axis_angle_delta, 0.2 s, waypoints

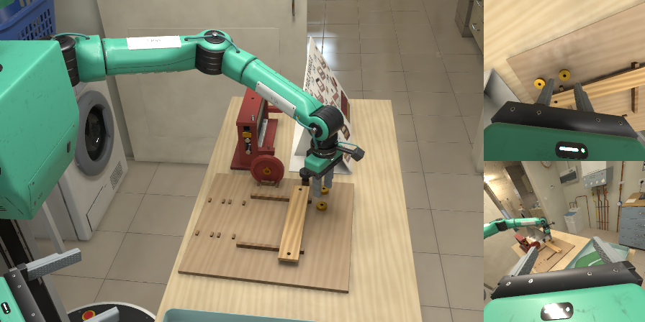R 430 -428 445, 69 71 -16, 70 -70 -11, 110. L 741 229 88, 0 0 -100, -56 -83 0, 40. Base. Camera 737 -846 984, -15 79 -60, 99 14 -7

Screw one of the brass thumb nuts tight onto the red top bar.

right position: 0.0 0.0 0.0; rotation: -0.67 -0.75 -0.01 0.1
left position: -0.1 0.0 -2.5
base: 0.0 0.0 0.0
